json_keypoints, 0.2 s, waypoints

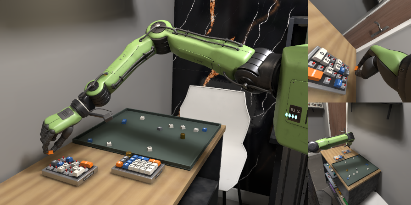R 550 -535 76, 33 -30 -89, 93 25 25, 3, tips 15 34 124, 16 60 125, 7 44 66, -10 41 59. Base. Camera 830 326 500, -59 -75 -31, -79 62 1
{"arm": {"points": [510.9, -498.4, 183.0, 539.4, -537.8, 72.8, 560.7, -532.1, 78.6], "thumb": [14.9, 33.9, 124.3], "index": [15.6, 59.7, 125.4], "middle": [6.7, 43.8, 66.1], "ring": [-9.8, 41.2, 59.2]}, "base": [0.0, 0.0, 0.000]}

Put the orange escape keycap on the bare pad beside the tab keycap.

{"arm": {"points": [521.2, -486.4, 174.9, 543.5, -530.7, 65.1, 562.0, -523.6, 67.8], "thumb": [15.7, 40.5, 122.4], "index": [16.5, 53.5, 123.5], "middle": [6.6, 43.7, 65.9], "ring": [-9.8, 41.2, 59.1]}}
